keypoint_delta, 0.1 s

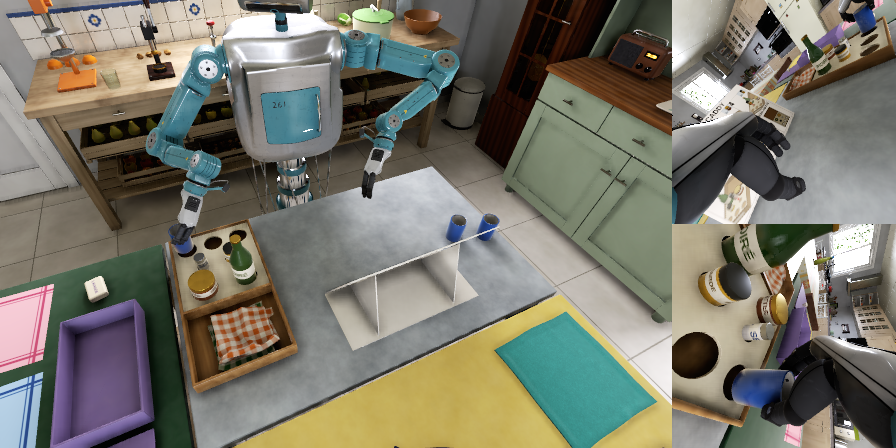R -452 810 717, -57 82 -6, 11 0 -99, 46, tips 15 13 125, 21 74 125, 4 73 125. L 122 786 898, -5 98 -17, 31 17 93, 45, tips 15 -17 124, 21 -77 125, 4 -77 125. Base. Camera 928, 1 73 69, 100 -2 0

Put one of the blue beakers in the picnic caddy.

R506509498501500486497500515t502530494i499481496m501489496 L500500500499499496502501504t500500500i500500500m500500500
